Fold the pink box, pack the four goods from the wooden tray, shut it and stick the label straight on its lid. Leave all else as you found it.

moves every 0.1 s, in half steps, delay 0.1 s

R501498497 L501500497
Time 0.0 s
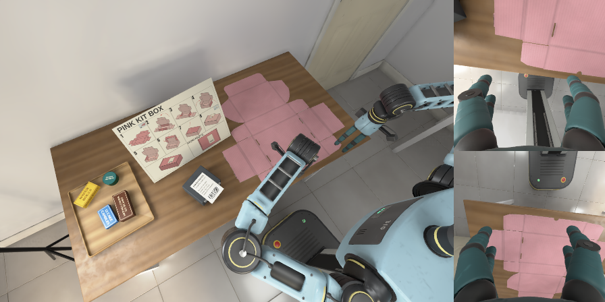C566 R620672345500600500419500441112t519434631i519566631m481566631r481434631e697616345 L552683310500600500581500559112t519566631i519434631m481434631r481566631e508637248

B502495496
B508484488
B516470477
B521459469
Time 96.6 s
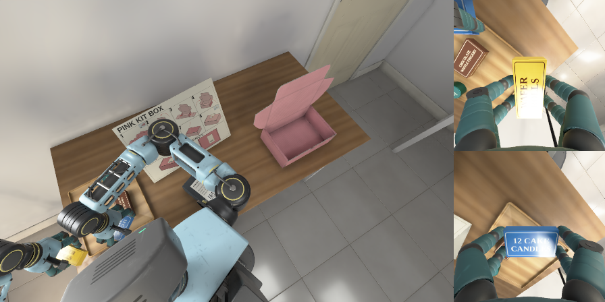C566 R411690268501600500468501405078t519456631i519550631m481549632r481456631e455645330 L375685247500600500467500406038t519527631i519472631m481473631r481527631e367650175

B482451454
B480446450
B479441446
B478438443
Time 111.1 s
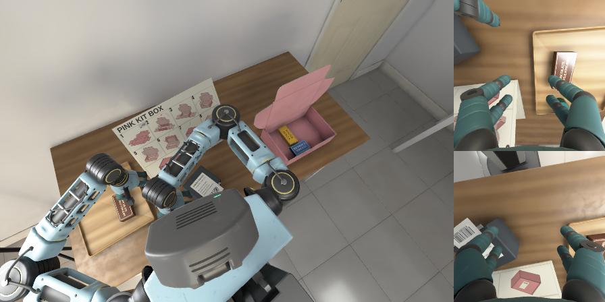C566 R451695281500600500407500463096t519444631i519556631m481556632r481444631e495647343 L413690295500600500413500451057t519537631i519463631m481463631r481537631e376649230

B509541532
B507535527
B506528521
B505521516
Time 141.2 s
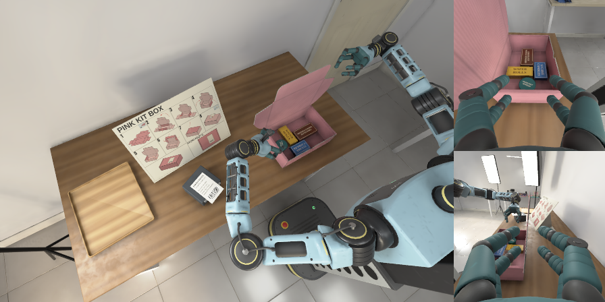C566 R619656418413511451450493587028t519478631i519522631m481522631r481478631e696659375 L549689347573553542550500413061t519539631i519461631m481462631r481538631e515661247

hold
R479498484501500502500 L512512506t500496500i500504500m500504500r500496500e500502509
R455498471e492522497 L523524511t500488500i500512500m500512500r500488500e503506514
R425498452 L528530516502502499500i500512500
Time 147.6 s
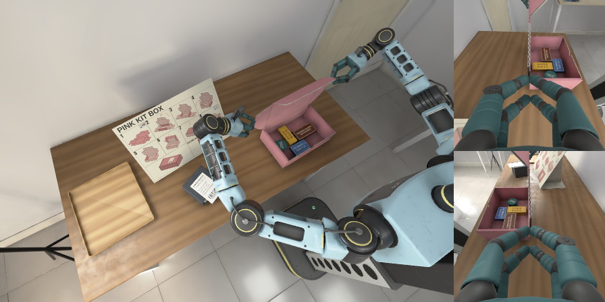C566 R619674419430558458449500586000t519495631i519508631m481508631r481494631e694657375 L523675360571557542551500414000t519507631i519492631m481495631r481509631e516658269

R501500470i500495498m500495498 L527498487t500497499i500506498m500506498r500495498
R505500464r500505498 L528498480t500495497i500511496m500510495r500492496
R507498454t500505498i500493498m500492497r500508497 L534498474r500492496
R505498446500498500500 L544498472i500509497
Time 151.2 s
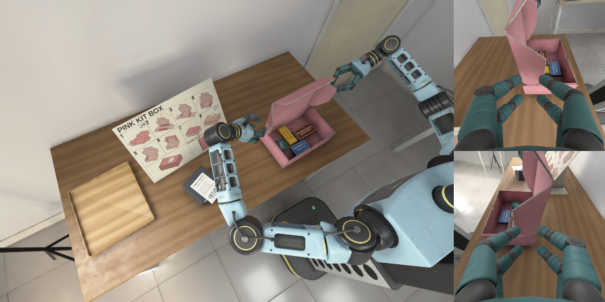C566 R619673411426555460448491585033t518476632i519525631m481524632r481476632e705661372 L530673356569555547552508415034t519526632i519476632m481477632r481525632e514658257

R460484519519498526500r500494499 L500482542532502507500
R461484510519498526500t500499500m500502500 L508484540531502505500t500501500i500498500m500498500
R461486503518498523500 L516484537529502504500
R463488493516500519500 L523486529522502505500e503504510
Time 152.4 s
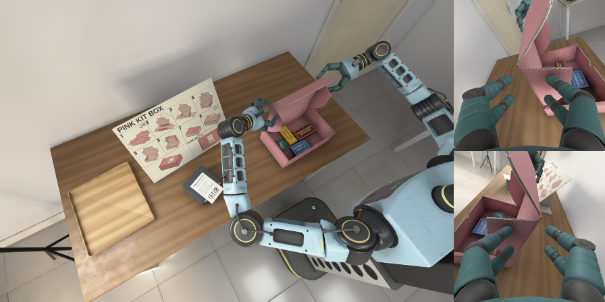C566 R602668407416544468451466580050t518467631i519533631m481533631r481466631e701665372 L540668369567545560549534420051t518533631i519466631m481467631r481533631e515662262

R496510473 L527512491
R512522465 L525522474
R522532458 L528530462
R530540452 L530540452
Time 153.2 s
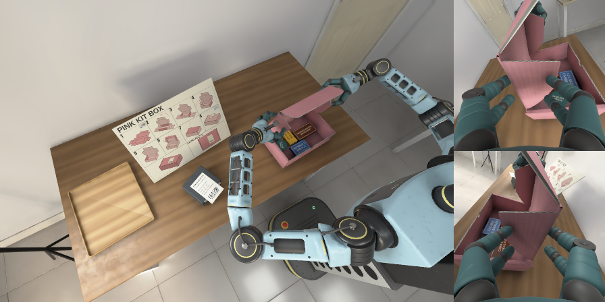C566 R606678395416544468451465580051t519467631i519534631m481533631r481466631e711670367 L550679360566544560550534420051t518533631i519466631m481467631r481533631e515663252

R528564453e544508472 L529564455i500502500
R524560462t499500500i500498499 L525560464i500503500
R519552471i500497499 L519552471t501500501i500504500
R511536481i500496499 L511534481i500505500
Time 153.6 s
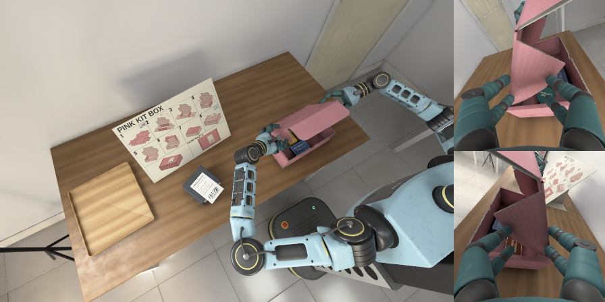C566 R611689388416544468451465580054t519466631i519536631m481534631r481466631e719672362 L554689353566544560550534420052t518533631i519464631m481467631r481533631e516663243

Rt500503500i500495500m500494500r500504500 L506518490
Rt500507499i500491499m500488499r500510499 Li500506500
Ri500489499m500488498r500511498
Rt500507499 Lt500499499
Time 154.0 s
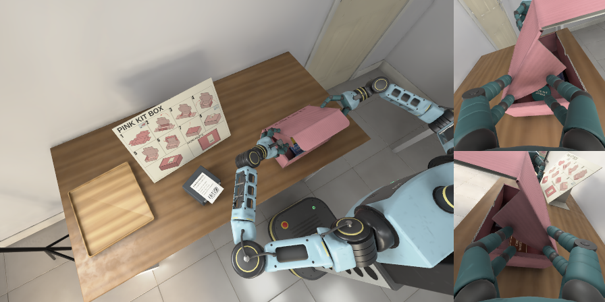C566 R612692386416544468451465580048t518469631i519533631m481528631r481471631e721673361 L555692351567544560549534420051t519534632i519466631m481467631r481533631e516663242

Rt500503500i500494500m500498500r500502500 Li500505499
Rt500501500i500496500m500502501r500498501
Rt500499500i500498500m500504501r500496501
R501502497i500499500m500505501r500496501 L503504496i500503500
R502506495t501498501r500496501 L506514495t499499500
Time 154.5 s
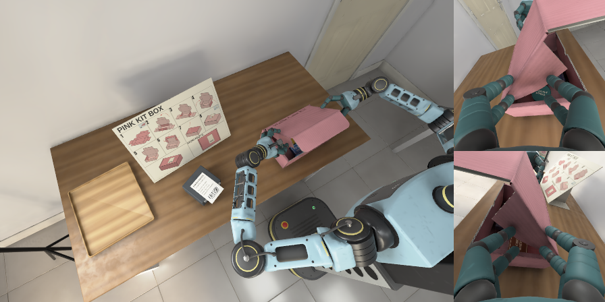C566 R612692386416544468451465580044t518472630i519532631m481525630r481475630e721673361 L555692351567544560549534420049t519534631i519468631m481467631r481533631e516663242

R510506497i500500499 L508520494
R526494507i500501500m500502500 L506518495i500503500
R542472513500502500500t500502500i500498500m500499500r500501500 Lt500498500i500503500
R551436504503502496500t500498500i500501501m500504500r500496500 L504508498
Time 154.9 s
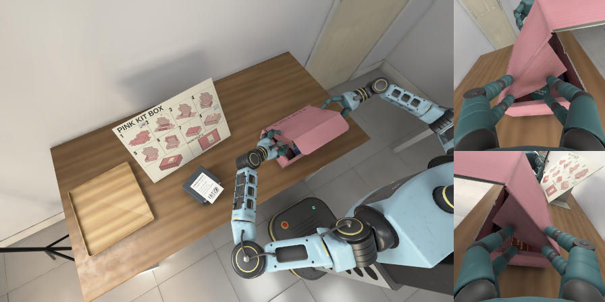C566 R613693386416544468451466580046t519469631i519532631m481528631r481471631e722673360 L555694351567544560549535420050t518534631i519467631m481467631r481533631e517664241

R549402487505504493500t500497500m500504500
R542372462507504488500i500502500 Lt501499500
R523364438508506485500m500503500
R489376414509506482500 Lr500502501
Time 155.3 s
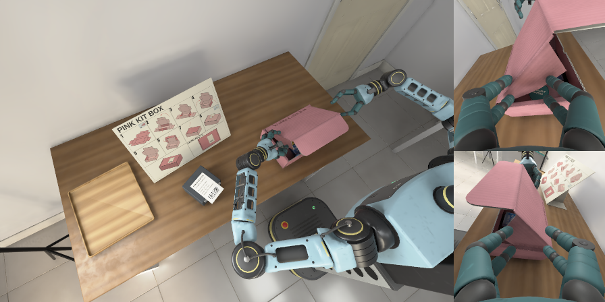C566 R621679385417548470451465580049t519467631i519532631m481531631r481468631e729665358 L556694351567544560550534420050t518533631i519466631m481467631r481532631e517664241

R453408398509506482500r500499500
R416450392510506484500e437496548
R391486390509506487500e407506561 Lr500503500
R379506392509506487500 Le497494504
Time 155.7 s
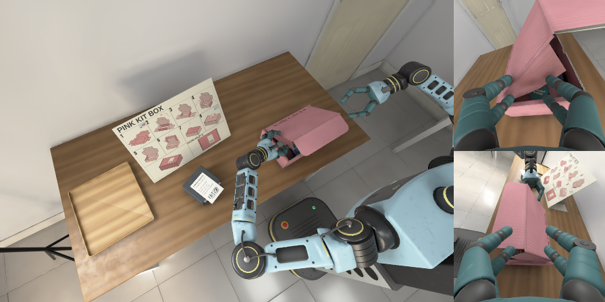C566 R616663371422558476451466580050t519467631i519533631m481533631r481467631e727659362 L556694350567544560550534420050t519533631i519466631m481467631r481532631e517664241

R379512397507506488500 Li500504499
R392512410508506489500 Lr500504500
R409520426508504494500
R426542447511502499500 Li500504500r500504501
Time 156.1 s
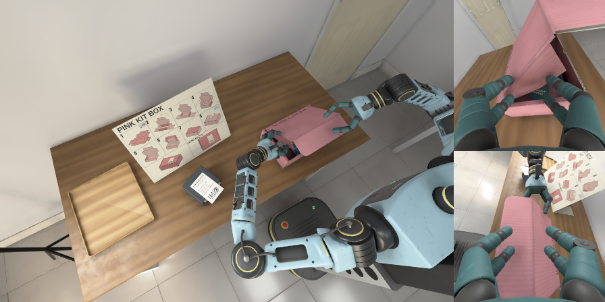C566 R597665354426565482451466580050t519467631i519533631m481533631r481467631e707660372 L556694351567544560550534420050t519533631i519467631m481467631r481532631e516663241

R441558466514502506500
R462556485519500511500
R478548500522500514500 L502506499502502499500r500505501
R487540511523500515500 L502506499505504493500i500504500
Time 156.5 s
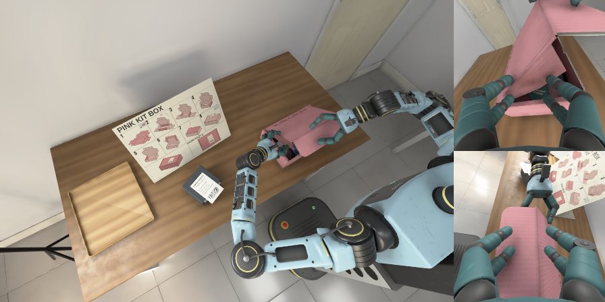C566 R586672348425565488452460578050t519467631i519533631m481533631r481467631e696663374 L556694350567544560550534420049t519533631i519467631m481467631r481532631e516663241

R489536514520500515500 L497506499510508484500r500506501
R489532519520500513500 L494508496517512472500
R490532516517500512500 L491508495526516461500i500502500r500507501
R495540509517500512500 L488510494530518457500e527578520
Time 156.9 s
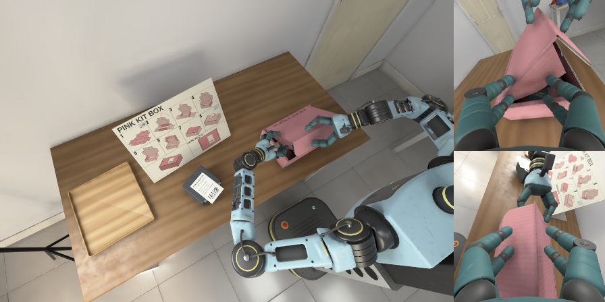C566 R584678350420560495456447572050t519467631i519533631m481533631r481466631e698667372 L555694350572536559549533419048t519533631i519469631m481467631r481531631e517665242

R501546497516500510500 L488510494532518456500i500499500r500508501e537592526
R508552489515500508500r500502500 L489510496527516460500i500498500e542590531
R511552486512500507500 L494508496522512467500i500497500e538574528
R509546487 L496508497r500507500e527548518
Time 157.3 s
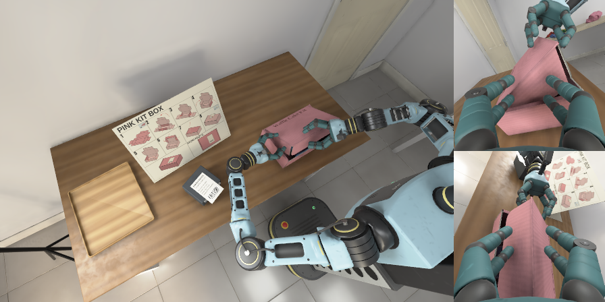C566 R583684350417556500459439567050t519467631i519533631m481533631r481466631e701671370 L553695349584507554549534420047t519533631i519469631m481467631r481532631e522678245

R507536488497500499500r500503500 L498504496t500501500r500507500
R508520489480500487500 L496496495
R508508489463500478500 L489488492e503504496
R506506490449500469500r500502501 L482478486496500502500e502500490
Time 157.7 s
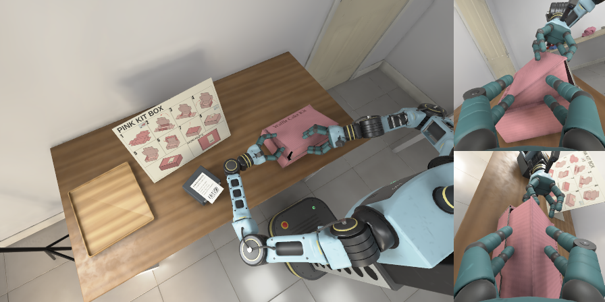C566 R585690348417556500459439568050t519467631i519533631m481533631r481467631e702674369 L552695349585497552550534420049t519533631i519467631m481467631r481534631e525684247

R508508489443500465500r500500501 L475468481489500505500r500499500e498494483
R506514490442500464500m500497500r500499500 L471460476476496514500r500496500e488476475
R504518494447500468500 L466456476463494520500r500495500
R503520496454500473500m500495500 L469450477457492525500
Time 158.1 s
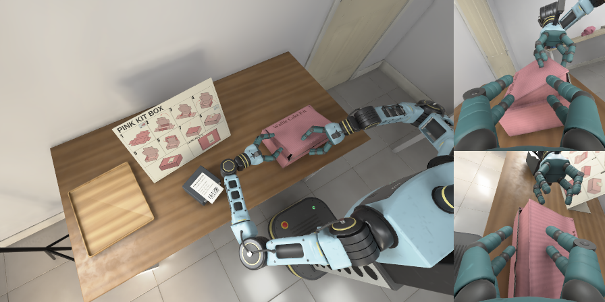C566 R586692346429568482451470581050t519467631i519533631m481536631r481468632e699671371 L549691346585503552549531418050t519533631i519467631m481467631r481537632e524682245

R501522497464500480500r500499500 L473446482452492525500
R501522497474500484500m500494500 L482440486452492525500
R502520499484500490500m500494500 L488438490454492524500
R504516498 L495442494458492523500
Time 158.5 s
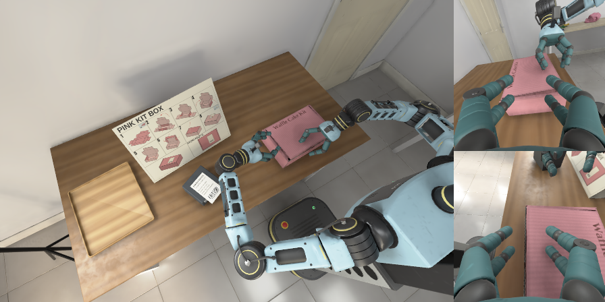C566 R586696346438570466448495585050t519467631i519533631m481535631r481467631e695672371 L544683343581528552549516414050t519533631i519467631m481467631r481534632e519671241

R504512498m500495500 L498448496463492520500
L501458497470494517500
R502504499 L501470497477496513500
Rm500498500 L501482497
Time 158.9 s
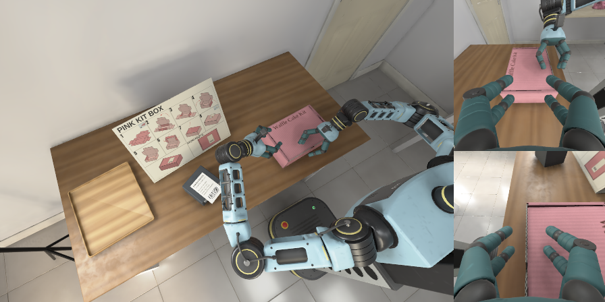C566 R586698345439571464448499586050t519467631i519533631m481531631r481467631e695673371 L542675343574548546552503414050t519533631i519467631m481467631r481534632e516664243

R502502499
Rm500499499 L502496499
Rm500500499
hold
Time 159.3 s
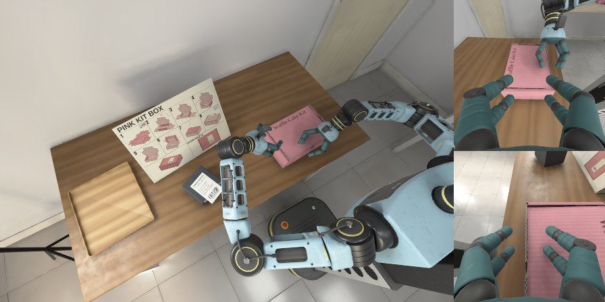C566 R586698346439571464448499586050t519467631i519533631m481531631r481467631e695673371 L542673342572553544552500415050t519533631i519467631m481467631r481534632e516663245

hold
Rm500501500
hold
Rm500501501 L504498500
hold
Rm500502501
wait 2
R506480504t500505500i500495500m500496500r500505500 L483502497508488521500t500491500i500510500m500510500r500490499
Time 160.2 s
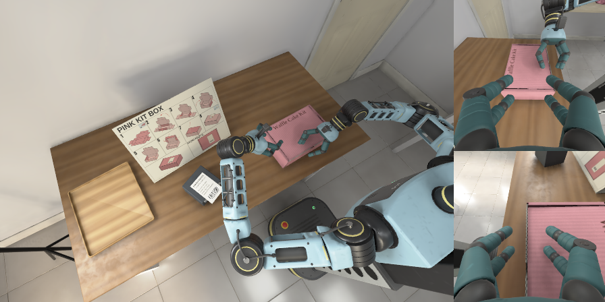C566 R586698345439571464448499585050t519467631i519533631m481532631r481467631e695673371 L542673343572553544552500415050t519533631i519467631m481467631r481534632e516663245

R512456507m500495500 L461506492517476540500t500488500i500512500m500512500r500487499
R526430512499502498500t500505500i500495500r500505500 L441508489525464561500t500488500i500512500m500512500r500488500
R539418517498508496500t500501500i500499500m500499500r500502500 L430510485530458572500t500496499i500506499m500506499r500493499
R559434525495530485500t500506498i500491498m500492498r500509498e542450509 L426512485531456578500t500489496i500518494m500518494r500482494
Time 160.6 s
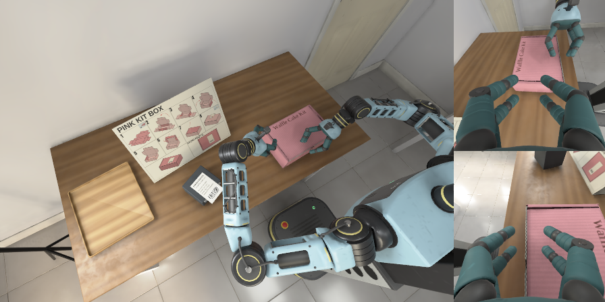C566 R587693347439571464448500586042t519471631i519529631m481528631r481471631e695671371 L537674342557561555560516422030t519523631i519477631m481476631r481524631e516657237

R575458535492552470500t500503500i500497500m500498500r500502500 L427512487532456580500t500496499i500506498m500506498r500494498
R584482539489566463500t500506499i500493499m500492499r500508499 L432512488529458575500t500491498i500513496m500513496r500488496
R585496539489568463500t500499501i500501501m500502501r500498501 L438510488529462568500t500504502i500493503m500493503r500507503e532418460
R583502538489566463500 L446510489527466565500m500493503r500507503
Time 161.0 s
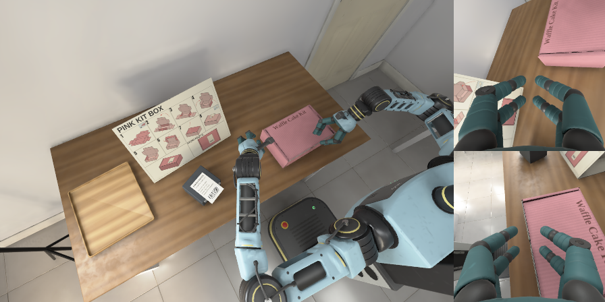C566 R598684352442577475470508595033t519475631i519524630m481524630r481476631e703663372 L522677341511565575562555444012t519516629i519488628m481487628r481513628e520637223

R580504537491564464500 L446512489526468563500
R581506539491564462500t500499500 L445510491528468562500
R586508540490570461500i500501500 L437512493530464566500
R593508546490576456500 L431512496532458571500
